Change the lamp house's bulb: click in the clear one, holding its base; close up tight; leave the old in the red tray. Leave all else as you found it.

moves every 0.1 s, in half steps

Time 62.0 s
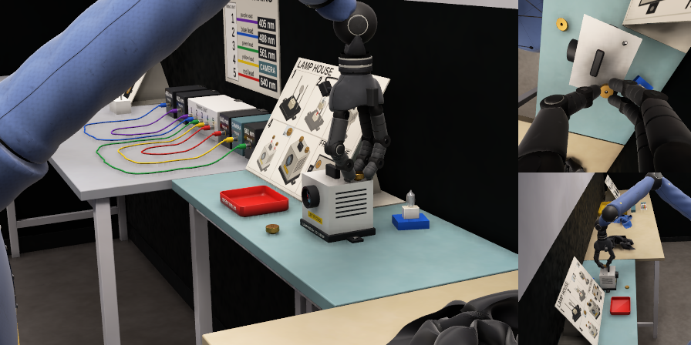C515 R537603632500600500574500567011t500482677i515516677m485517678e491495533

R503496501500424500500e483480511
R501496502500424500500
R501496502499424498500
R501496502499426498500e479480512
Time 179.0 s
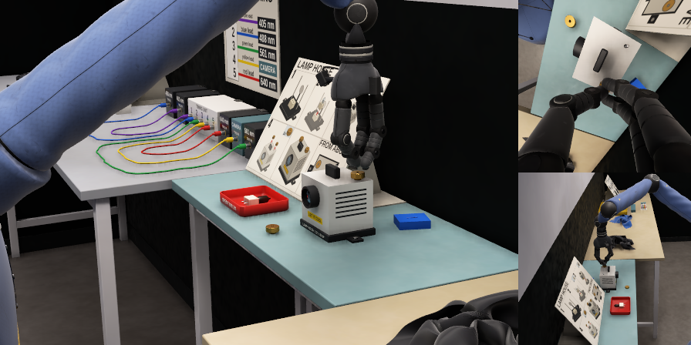C515 R538598632500600500564500577000t500495675i515504677m485505677e495500530

R500500500499400498500
R498496501499400498500t500503499i500497499m500497499
R498496501498398501500t500500499i500500499m500499500e479476512
R501496502498400501500t500497500i500502500m500502500
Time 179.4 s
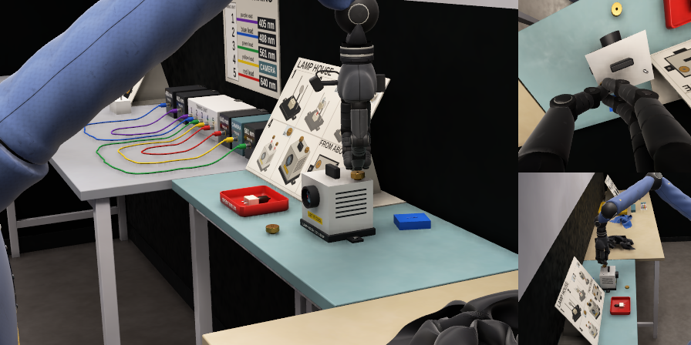C515 R538598632500600500504500600000t500495675i515505678m485505677e490495532

R501498502499398498500i500502500e476472514
R501498502499398498500t500499500i500501500m500500499
R499496503500396500500e472474516
R497498504500396500500i500499500m500499500
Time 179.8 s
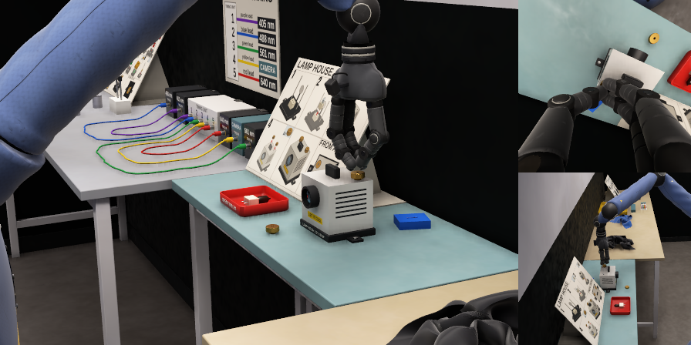C515 R539598632500600500434500575000t500493675i515506677m485506677e484488536

R499498503500394500500
R499496503499392498500e469470522
R497498504499390498500
R495496504500390500500t500501500e465472524
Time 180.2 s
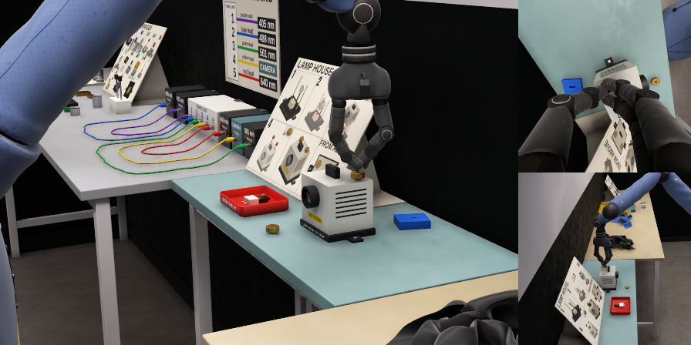C515 R539598633500600500400500495000t500493675i515505677m485506677e476481540

R497498504500390500500
R497496504500390500500
R495498503500386500500e461474530
R496496502501392497500
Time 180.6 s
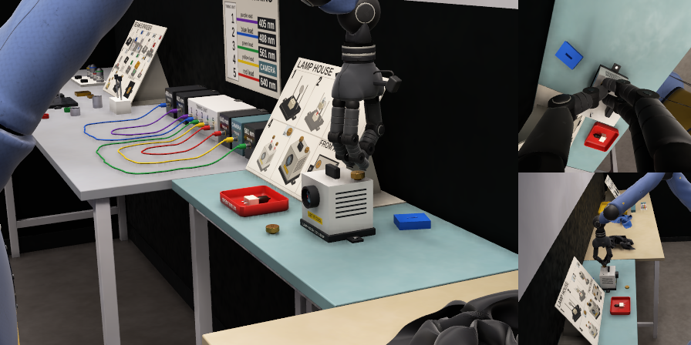C515 R539598633499600499436499423000t500494675i515505678m485506677e468475546

R494496501501400497500
R496498500500404500500e484492517
R496498502500404500500e497500508
R496498502500404500500e504504500
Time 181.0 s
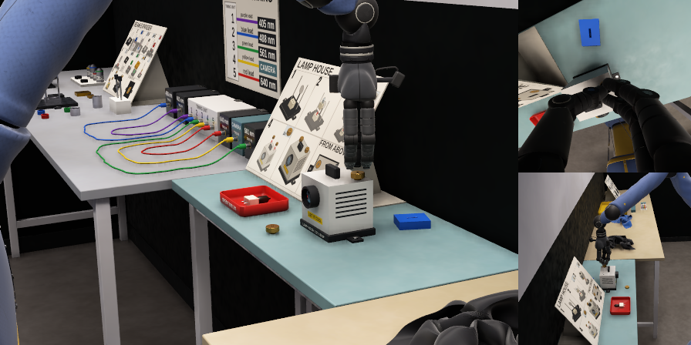C515 R538598633500600500505500400000t500494675i515506678m485506677e462472549

R494498501500404500500e506504499
R496498500500404500500e504504500
R496496500499404498500m500499500e504504500
R496498500499404498500e505504502
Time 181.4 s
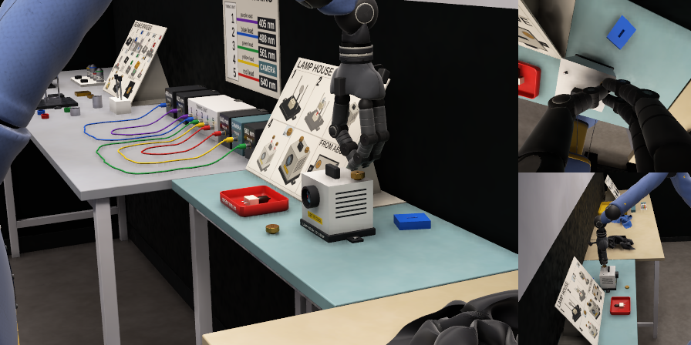C515 R538598633500600500569500428000t500494675i515506678m485506677e462471549

R496498500500402500500e507504501
R497498499498402501500e507506501
R497496499497404499500t500500501i500501500e507506501
R497502499499418498500t500499500i500501500e507506501
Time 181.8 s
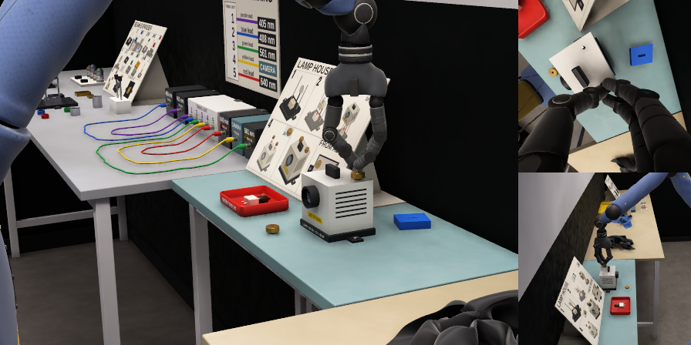C515 R537598633500600500600500491000t500494675i515506678m485506678e462471548

R497512499500456500500
R498518501
Rt500501500i500499500
R496508502500518500500t500506498i500496498m500496498
